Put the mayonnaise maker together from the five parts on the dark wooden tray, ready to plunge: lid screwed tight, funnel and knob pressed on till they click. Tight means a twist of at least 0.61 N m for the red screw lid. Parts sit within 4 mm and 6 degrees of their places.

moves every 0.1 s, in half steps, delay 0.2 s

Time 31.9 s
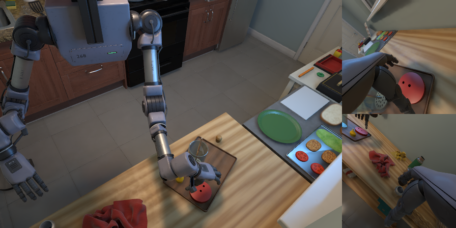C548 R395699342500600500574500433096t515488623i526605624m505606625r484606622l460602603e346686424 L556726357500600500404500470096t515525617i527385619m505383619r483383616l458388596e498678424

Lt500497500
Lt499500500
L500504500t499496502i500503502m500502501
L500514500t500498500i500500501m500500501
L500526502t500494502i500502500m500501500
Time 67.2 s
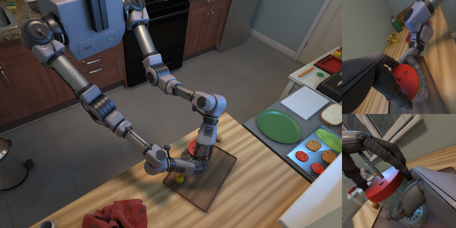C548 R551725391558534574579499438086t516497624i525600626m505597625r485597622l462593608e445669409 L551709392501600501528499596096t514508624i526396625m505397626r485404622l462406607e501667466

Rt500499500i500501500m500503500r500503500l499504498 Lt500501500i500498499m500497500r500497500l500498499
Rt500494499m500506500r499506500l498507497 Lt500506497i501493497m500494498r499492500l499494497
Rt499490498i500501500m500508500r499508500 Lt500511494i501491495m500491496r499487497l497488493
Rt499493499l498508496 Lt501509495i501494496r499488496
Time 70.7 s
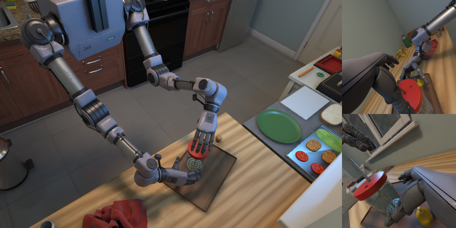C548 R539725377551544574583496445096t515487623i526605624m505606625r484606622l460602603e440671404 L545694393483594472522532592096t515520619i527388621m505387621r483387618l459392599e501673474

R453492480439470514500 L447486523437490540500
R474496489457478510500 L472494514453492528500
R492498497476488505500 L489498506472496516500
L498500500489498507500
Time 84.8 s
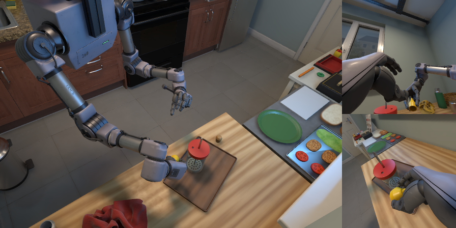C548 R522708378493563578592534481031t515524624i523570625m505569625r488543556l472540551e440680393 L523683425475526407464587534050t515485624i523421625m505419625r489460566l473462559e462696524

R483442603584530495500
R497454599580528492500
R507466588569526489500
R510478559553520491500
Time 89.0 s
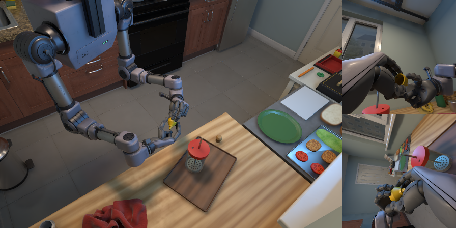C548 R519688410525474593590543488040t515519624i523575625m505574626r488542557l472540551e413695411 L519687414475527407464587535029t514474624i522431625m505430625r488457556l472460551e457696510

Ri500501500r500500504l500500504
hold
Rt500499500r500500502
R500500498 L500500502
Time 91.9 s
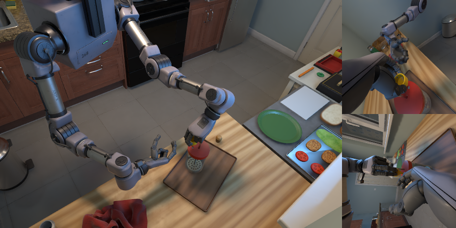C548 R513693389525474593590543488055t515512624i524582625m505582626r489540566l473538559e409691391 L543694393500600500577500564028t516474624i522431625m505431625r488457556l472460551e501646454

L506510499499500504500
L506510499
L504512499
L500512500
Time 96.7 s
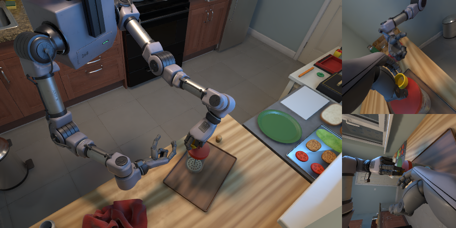C548 R513693389525474593590543488055t515512624i524582625m505582626r489540566l473538559e409691391 L544700393497600499577503564047t515484624i523422625m505421625r489459562l473462557e505642455

L498476498501500494500
L500482500
hold
hold
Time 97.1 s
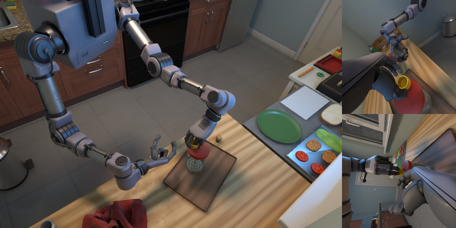C548 R513693389525474593590543488055t515512624i524582625m505582626r489540566l473538559e409691391 L544696393500600500577500564045t515483624i523423625m505423625r489460566l473462559e503645455

Lt500499500i500501500
Lt500496500i500505500m500504500
Lt500492500i499508500m500507500
Lt500490500i499510500m500510500
Lt500494500i500505500m500506500
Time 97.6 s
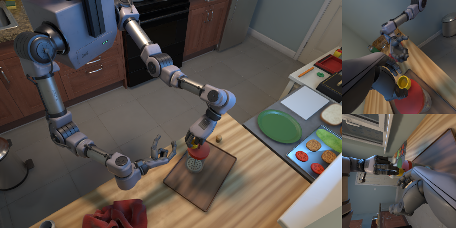C548 R513693389525474593590543488055t515512624i524582625m505582626r489540566l473538559e409691391 L544695393500600500577500564042t515482624i523425625m505424625r489460566l473462560e503645455

Lt500497500i500504500m500504500
Lt499500500i500501500m500500501
Lt500489497i499507498m500505498r500500499l500500499
Lt500498500i500501500m500502500r500500501l500501500
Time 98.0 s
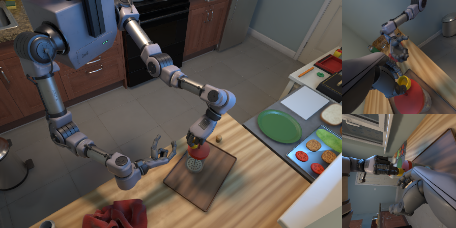C548 R513693389525474593590543488055t515512624i524582625m505582626r489540566l473538559e409691391 L544695393500600500577500564025t515474624i522434625m505433625r489460566l473462560e503645455

Lt501495499i500503499m500503499r500500501
Lt502486496i499507498m500507498r500500498l500500498
L500504500t500502500i500499500m500499500r500499500l500499500
L500508500t499506502i500496502m500498502r500500501
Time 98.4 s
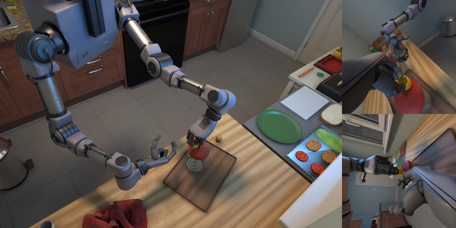C548 R513693389525474593590543488055t515512624i524582625m505582626r489540566l473538559e409691391 L544695393500600500577500564015t515468623i522438624m505436624r489460566l473463560e503645455

L498512500i501494502m500496502r500500501l500500501
L498514502
L497520504
L497526506
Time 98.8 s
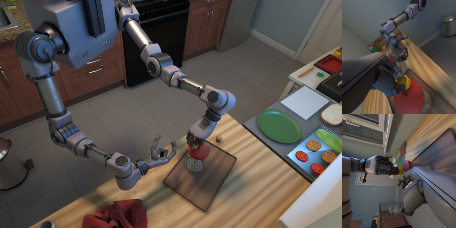C548 R513693389525474593590542488055t515512624i524582625m505582626r489540566l473538559e409691391 L544696393500600500577500564018t515470624i522437625m505436625r489460566l473462559e503645455

L497532506i500497501
L495536509
L495538511
L493542511i500497501m500498501
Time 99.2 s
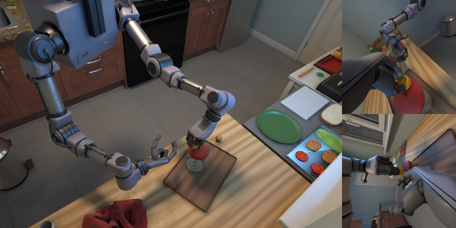C548 R513693389525474593590542488055t515512624i524582625m505582626r489540566l473538559e409691391 L544696393500600499577501564018t515470624i522437625m505436625r489460566l473462559e502645455

Lt500501500
Li500496502
L495534509
L497522506t500496499i500497501m500500501
L499512504t501486497i500502500m500505499r500500498l500500498
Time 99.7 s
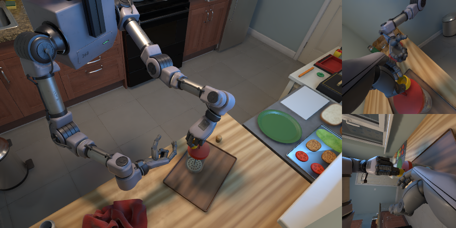C548 R514693389525474593590542488055t515512624i524582625m505582626r489540566l473538559e409691391 L544696393500600499577501564018t515470624i522437624m505437624r489460566l473462559e502646455

L500502502t502478493i499507498m500509497r500500497
L500500500r500500497l500500497
Lt500506501i500498501m500494502r500500502l500500502
Lt499518505
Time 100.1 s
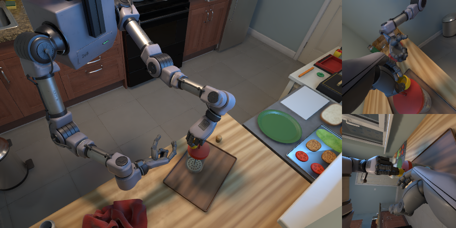C548 R513694389525474593590542488055t515512624i524582625m505582626r489540566l473538559e409691391 L544696393500600500577500564010t515465623i522438624m505441623r489460564l473462558e503645455

Lt499518505
L498502500t499508502
Lt500501500i500498501
Lt500498499i500497501
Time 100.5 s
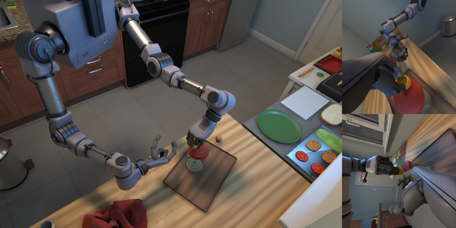C548 R513693389525474593590542488055t515512624i524582625m505582626r489540566l473538559e409691391 L544696393500600500577500564017t515470624i522438625m505437625r489460566l473462559e503645455

R496500499494500499500 L500494500t500497499
R489498495480498499500 L500480500
R476494489463494495500 L502466504500496500500
R459492479445492493500 L505456509500490500500i500501500
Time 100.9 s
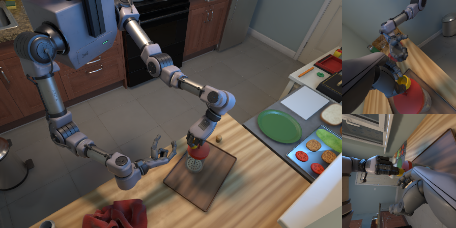C548 R513693389525475594590542487055t515512624i524582625m505582626r489540566l473538559e408691391 L544696393500600500577500564021t515472624i522436625m505436625r489460566l473462560e503645455

R455492480440492492500 L515456524502476500500
R466494486451494492500 L530460543504458499500
R483496494471496494500 L553478554508442501500
R494498499488498498500 L573504553508432501500
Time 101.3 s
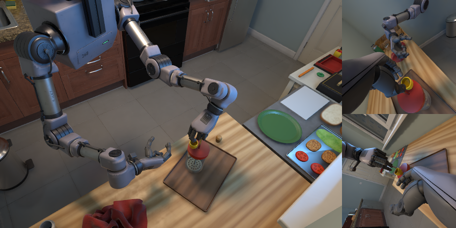C548 R506693386520507598592532479055t515512624i524582625m505582626r489540566l473538559e403690387 L546687395500600500571500570020t515471624i522435626m505435625r489460566l473462560e501648456

R500500500 L578532540506432501500
L572554525504440501500
L552552511504456501500
L535538506504468499500
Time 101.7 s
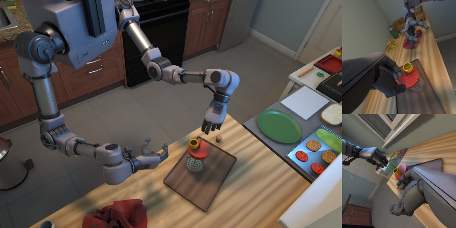C548 R504693385519520596593527476055t515512624i524582625m505582626r489540566l473538559e401690386 L559687405499600505533496594020t515471624i522436626m505435625r489460566l473462560e503656463

L516522500502480500500
hold
hold
L500500500500500498500
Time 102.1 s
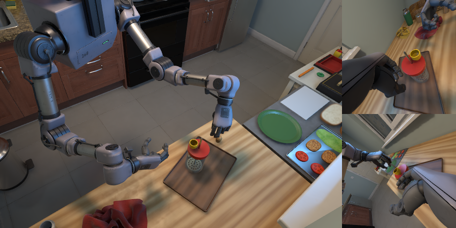C548 R504693385519520596593527476055t515512624i524582625m505582626r489540566l473538559e401690386 L566695407496600507509494599020t515471624i522436626m505435625r489460566l473462560e505657466

hold
hold
L507506507498490500500t500503500i500496500m500497500
L516516518498478498500t500507500i501493500m500493500
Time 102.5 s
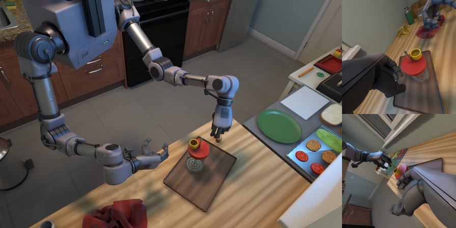C548 R504693385519520596593527476055t515512624i524582625m505582626r489540566l473538559e401690386 L567696407496600507508494599020t515471624i522436626m505435625r489460566l473462560e504658466

L534536542498464498500t500510500i501490500m500490500
L548554562496454497500t500511500i501489500m500489500
L561568579496448497500t500509500i501492500m500492500
L563576583497448494500t500505500
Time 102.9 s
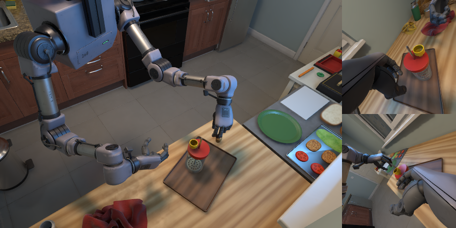C548 R504693385519520596593527476055t515512624i524582625m505582626r489540566l473538559e401690386 L569698409496600505498495600029t515475624i522431626m505431625r489460566l473462560e503662469

L558578573497450494500
L550578562497454494500
L531562540498466496500
L517546520499478496500
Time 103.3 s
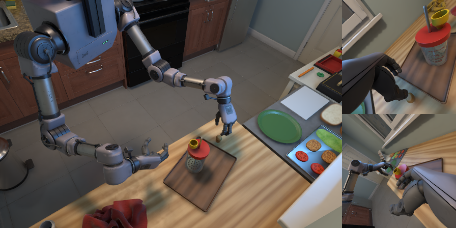C548 R504693385519520596593527476055t515512624i524582625m505582626r489540566l473538559e401690386 L582714427498600501458498591049t515485624i523421626m505421625r489460566l473462560e502671480

L505524505
L500508500500496498500
hold
hold
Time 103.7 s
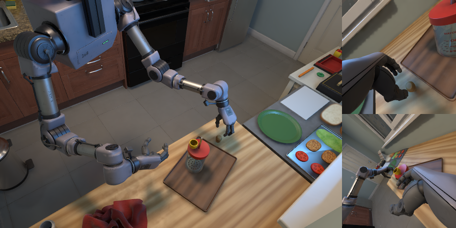C548 R504693385519520596593527476055t515512624i524582625m505582626r489540566l473538559e401690386 L587724432500600500443500582049t515485624i523421626m505421625r489460566l473462560e501674484

L500512498500496500500
L500526498500492500500
L500546500500490502500
L500556500500488500500
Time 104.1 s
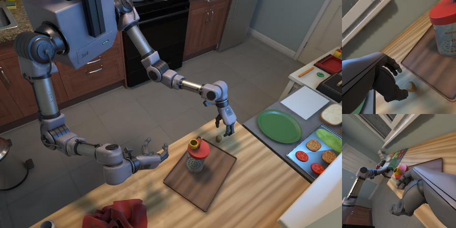C548 R504693385519520596593527476055t515512624i524582625m505582626r489540566l473538559e401690386 L587724432500600500442500581049t515485624i523421626m505421625r489460566l473462560e500675484

L500556500
L498554498
L500542500
L500528500
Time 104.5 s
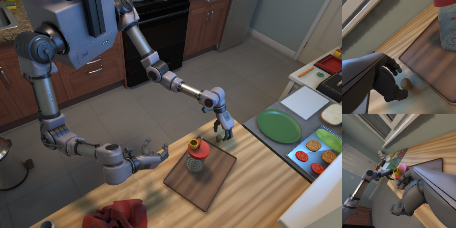C548 R504693385519520596593527476055t515512624i524582625m505582626r489540566l473538559e401690386 L587733432500600500436500577049t515485624i523421626m505421625r489460566l473462560e500674483

L502512500
hold
L500500500
Lt500497500i500502500m500502500
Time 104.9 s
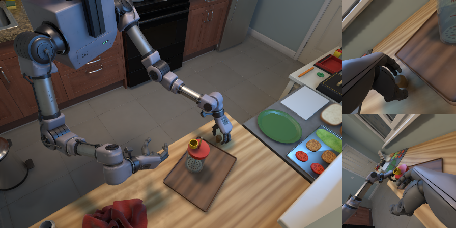C548 R504693385519520596593527476055t515512624i524582625m505582626r489540566l473538559e401690386 L587741432500600500436500577049t515485624i523421626m505421625r489460566l473462560e501673483

Lt500493500i499505500m500505500
Lt500490500i499509500m500508500
Lt500489500i499510500m500510500
Lt500489500i499511500m500511500
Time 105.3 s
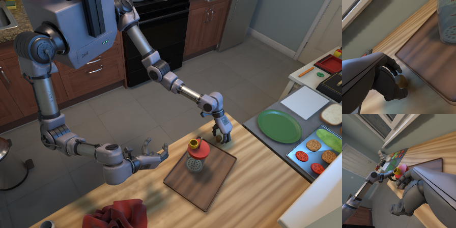C548 R504693385519520596593527476055t515512624i524582625m505582626r489540566l473538559e401690386 L587741432500600500436500577041t515481624i523425626m505424625r489460566l473462560e501673483

Lt500498500i499506500m500505500
Lt502484495i499508497m500507497r500500499l500500499
Lt504465486i499516494m500514493r500500497l500500497
Lt507452475i498523490m500521489
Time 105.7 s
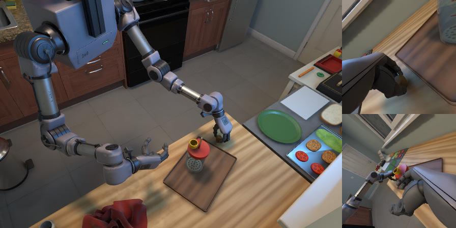C548 R504693385519520596593527476055t515512624i524582625m505582626r489540566l473538559e401690386 L587741432500600500436500577029t514477625i522433626m505432626r489460566l473462560e501673483

Lt506455477r500500497l500500497
Lt507455476i498526490m500524489r500500497l500500498
Ll500500498
Lr500500497l500500498
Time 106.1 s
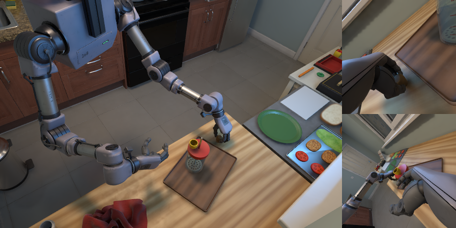C548 R504693385519520596593527476055t515512624i524582625m505582626r489540566l473538559e401690386 L587741432500600500436500577025t514472624i522433625m505431625r489460563l473462557e501673483

L500498500
L500482500r500499497l500499498
L500462498500502502500
L493436491500516502500
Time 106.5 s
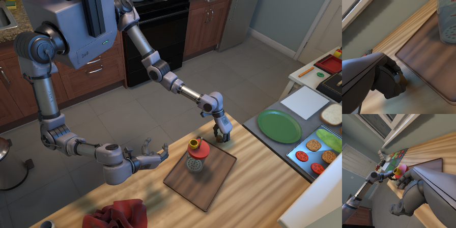C548 R504693385519520596593527476055t515512624i524582625m505582626r489540566l473538559e401690386 L587741432500600500436500577025t514472624i522433625m505431625r489460559l473462554e501673483

L486412482500534500500r500499498l500499498
L469398464500552500500
L453392448500562500500
L441392435500564500500
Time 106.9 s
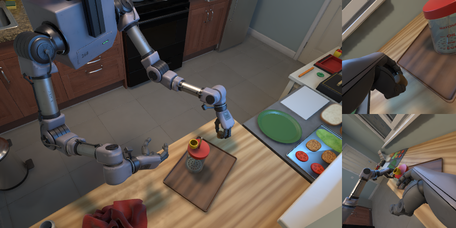C548 R504693385519520596593527476055t515512624i524582625m505582626r489540566l473538559e401690386 L585727430500600500449500586025t514472624i522433625m505431625r488458557l472461552e500674483

L434392430500566502500
L434396426500566502500
L436402428500564502500
L432404426500564502500
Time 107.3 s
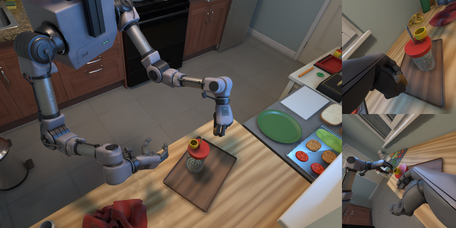C548 R504693385519520596593527476055t515512624i524582625m505582626r489540566l473538559e401690386 L573705417500600500492500600025t514472624i522433625m505431625r488458556l472461551e501669476

L428406423500570502500
L432418424500572502500
L439434433500572502500
L455462451500560500500
